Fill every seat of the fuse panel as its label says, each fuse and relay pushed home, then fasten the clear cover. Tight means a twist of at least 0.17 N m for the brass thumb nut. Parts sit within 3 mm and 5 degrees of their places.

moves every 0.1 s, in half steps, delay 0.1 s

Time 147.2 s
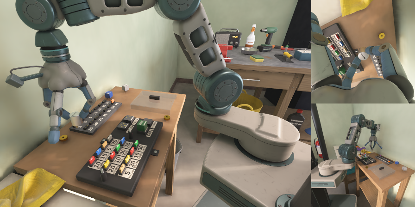C530 R442564351499600500493500600160t500374636i522500656m500627635r479500656e514492361

R617502548500508498500
R617500548500508498500
R617502550500510496500
R617512548500510496500
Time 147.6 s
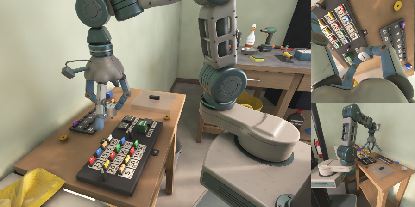C530 R467564362499600500499499600160t500374636i522500656m500627635r479500656e538485369

R608526545500508498500
R580542533500506498500
R551550520
R521542510
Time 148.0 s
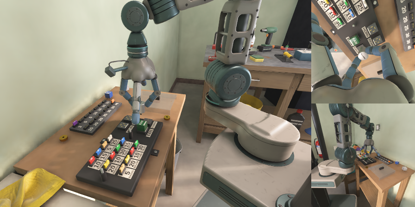C530 R488569371499600500505500600160t500374636i522500656m500627635r479500656e557483375

R506526503
R500512500
hold
hold
